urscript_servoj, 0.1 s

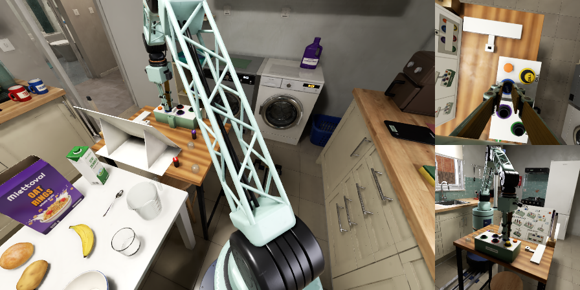R joints 17 47 75 0 58 -43, 915 -275 120, 0 1 -100, 42 -91 0, 24. Torso joints 85. Base. Camera 39 152 659, 52 -51 -69, -70 -71 0
servoj([0.3037, 0.8136, 1.3101, 0.0064, 1.0187, -0.7458])
rq_move(220)
set_torso([0.085])
set_base([0.000, 0.000, 0.0000])

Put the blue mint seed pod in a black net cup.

servoj([0.3037, 0.8145, 1.3107, 0.0064, 1.0172, -0.7458])
rq_move(198)
set_base([0.000, 0.000, -0.0001])
